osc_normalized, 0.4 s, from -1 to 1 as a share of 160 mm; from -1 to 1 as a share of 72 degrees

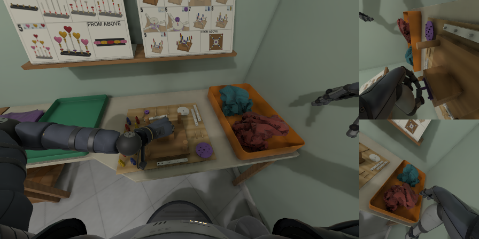R 361 -439 318, 0 0 -100, 100 0 0, 96, tips 15 -12 123, 21 106 124, 4 106 125, -13 107 122, -28 104 102. L 483 76 120, 82 13 -56, -16 99 -1, 0, tips 17 -38 106, 19 -56 108, 6 -45 65, -10 -43 57, -22 -41 52. Base. Head 0 49. Camera 128 0 570, 66 0 -75, 0 -100 0

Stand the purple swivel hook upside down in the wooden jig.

[0.000, 0.000, 0.000, 0.000, 0.000, 0.000, -1.00, 0.000, 0.000, 0.000, 0.000, 0.000, 0.000, 0.000, 0.000, 0.000, 0.000, 0.000, 0.000, 0.000, 0.000, 0.000, -0.001, -0.001, -0.041, 0.000, 0.000, 0.000, 0.99, 0.000, 0.000, 0.000, 0.000, 0.000, 0.000, 0.000, 0.000, 0.000, 0.000, 0.000, 0.000, 0.000, 0.000, 0.000, 0.000, 0.000, 0.000, 0.000, 0.000]
